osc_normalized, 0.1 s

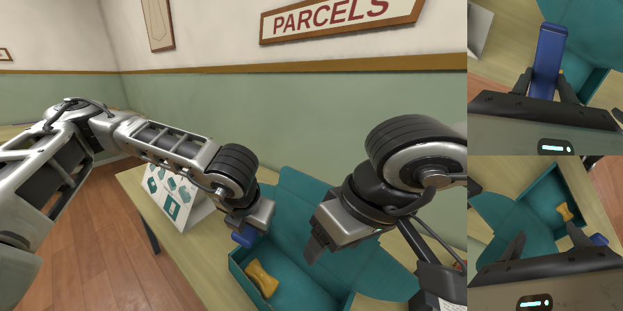R 347 -69 252, 15 6 -99, -61 79 -4, 80. L 375 88 213, 37 -6 -93, -19 -98 -1, 50. Base. Camera 126 33 526, 83 32 -46, 36 -93 0

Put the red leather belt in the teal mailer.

[-0.018, -0.102, 0.100, 0.021, -0.029, -0.092, -0.49, -0.035, -0.127, -0.060, 0.000, 0.006, -0.073, 0.36, 0.000, 0.000, 0.000]
